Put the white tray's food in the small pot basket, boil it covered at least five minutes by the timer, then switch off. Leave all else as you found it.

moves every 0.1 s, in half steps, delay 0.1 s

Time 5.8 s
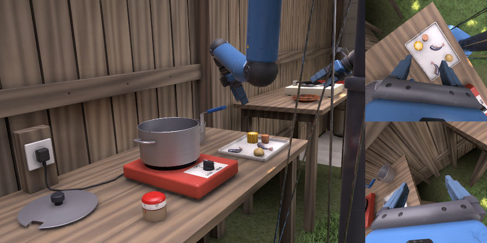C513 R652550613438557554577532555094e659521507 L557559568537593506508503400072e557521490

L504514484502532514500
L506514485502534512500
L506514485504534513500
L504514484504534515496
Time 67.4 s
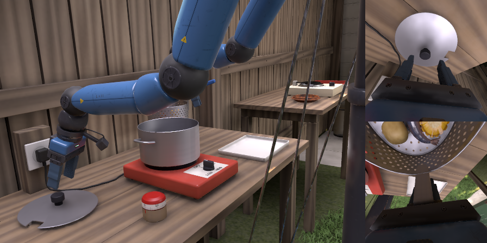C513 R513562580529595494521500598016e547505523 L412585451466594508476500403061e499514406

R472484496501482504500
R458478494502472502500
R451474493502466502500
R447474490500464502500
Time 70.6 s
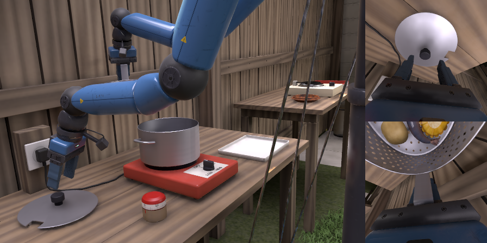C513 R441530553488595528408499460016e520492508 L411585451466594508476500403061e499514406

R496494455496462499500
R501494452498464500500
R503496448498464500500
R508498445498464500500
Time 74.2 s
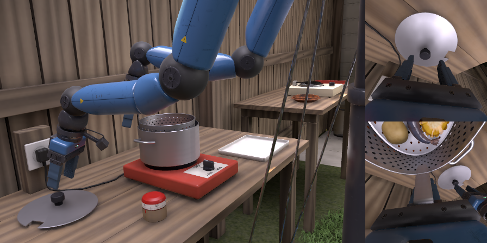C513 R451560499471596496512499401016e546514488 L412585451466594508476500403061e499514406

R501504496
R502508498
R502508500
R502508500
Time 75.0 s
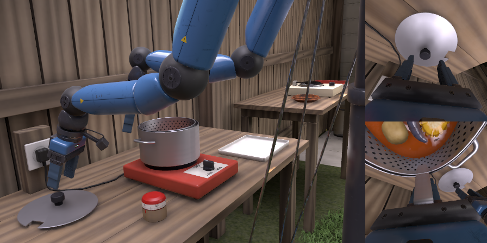C513 R451565498472596497512500401016e546514488 L412585451466594508476500403061e499514406

R502508500
R502510500
R502510498
R502508498
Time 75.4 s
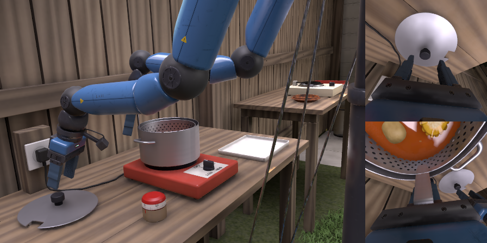C513 R451567498472596497512500401016e546514488 L412585451466594508476500403061e499514406

R500508500
R500510500
R502510500
R502510500
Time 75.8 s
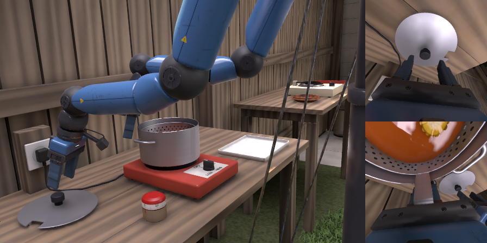C513 R451570498472596497512500401016e546514488 L412585451466594508476500403061e499514406

R500508500
R500504500
hold
hold
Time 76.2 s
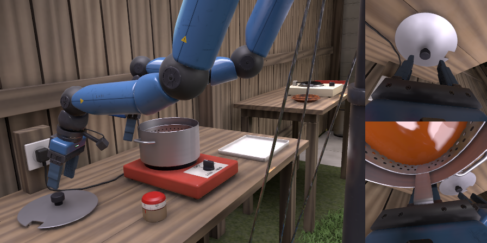C513 R451571498473596497512500401016e546514488 L412585451466594508476500403061e499514406

R500500498500500500528
hold
hold
hold
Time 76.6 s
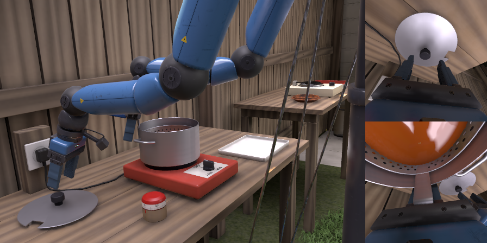C513 R451571498472596496512500401026e546514488 L412585451466594508476500403061e499514406

hold
hold
R504488501 L495508503
R512466502 L489528507502500498500
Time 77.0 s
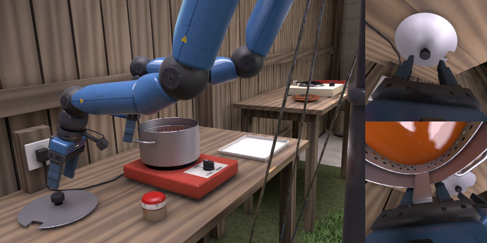C513 R451570498473596496512500401044e546514488 L411586451466594508476500403061e498514407

R518440503 L483542508
R524416503 L481546507500500500500
R531404508 L483544506500500500486
R540402520502502502500 L487538504
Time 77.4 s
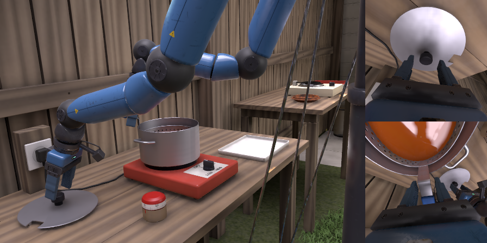C513 R455556499472596497512500401044e549515488 L408594452467594508476500403061e493511410

R547420539506506503500 L492526503500500500460
R553454564508510503500 L496512501500500502460
R557488583509514505500 L500502500500500502460
R554516591511516508500 L502500500500500500490
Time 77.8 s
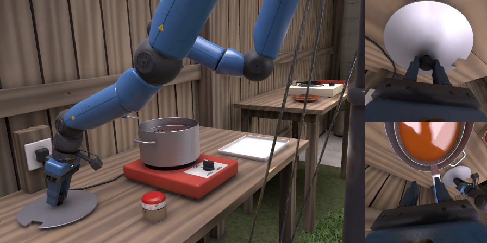C513 R466542510469595502507505400044e554517489 L406599453467594509476500403035e487507413

R551534592509516505500 L502500500500500500490
R550540590507516505500 L502500500500500500490
R548540590505516505503
R548540588500516502500
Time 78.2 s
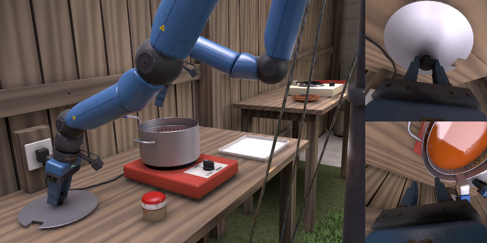C513 R477550530466593512494511401044e565520490 L406599453467594509476500403035e487507413

R550542586496514501500
R550542586494514501500
R549540584492512501500
R546536577490512501500
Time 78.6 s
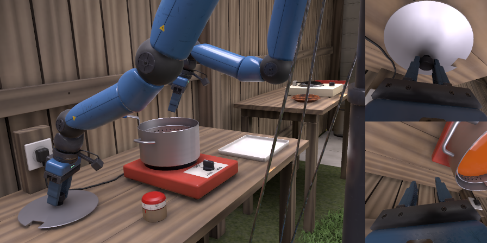C513 R488559549466593512483506402047e569520492 L406599453467594509476500403035e487507413

R539530564492510499500
R529522549494508499500
R518514531
hold
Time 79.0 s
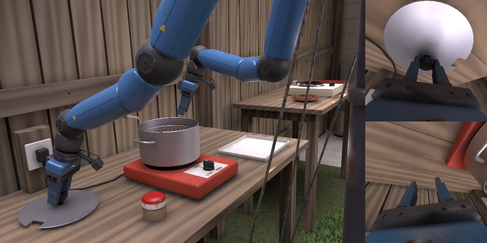C513 R496565562466594508477500403047e568519497 L406599453467594509476500403035e487507413

R502500502
hold
hold
L500474500
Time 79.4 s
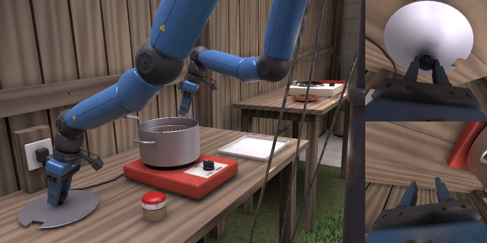C513 R497566563467594508477501403047e568519498 L406599453467594509476500403035e487507413

L500444500
L498418500
L500404498
L500396500
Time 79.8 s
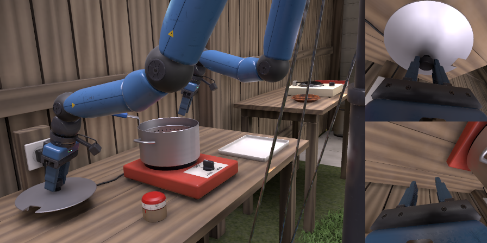C513 R496566563467594508477501403047e568519498 L406583453467594509476500403035e494511409

L500396502
L503398505
L507398507500504500500
L514398512500508500500
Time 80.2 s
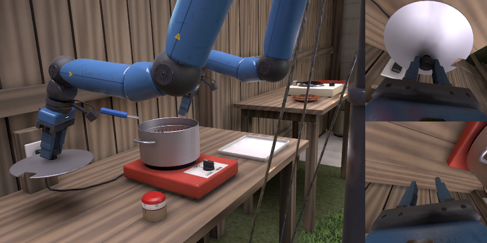C513 R496566563467594509477501403047e568519498 L407563453467594509476500403035e495512408

L524400518500510500500
L535406523500514500500
L542410528500518500500
L549416535498522500500
